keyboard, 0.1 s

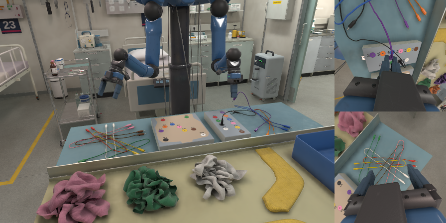R -325 407 1099, -31 80 -52, -86 0 50, 94. L 357 462 1174, 2 96 -29, 0 -29 -96, 10. Base. Camera 630, -1 42 91, 100 3 0

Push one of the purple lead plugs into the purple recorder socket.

L> a8 w7 i1 e2 l4 x10
